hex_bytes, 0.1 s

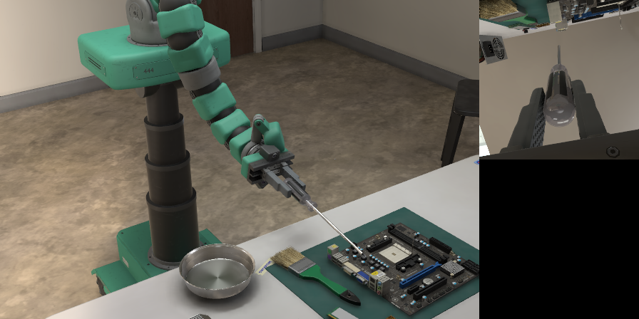R 87 729 1247, 54 19 -82, 83 3 55, 27. Camera 846, -2 46 89, 100 4 0

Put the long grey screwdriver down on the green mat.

8A87D683181077981AFF2
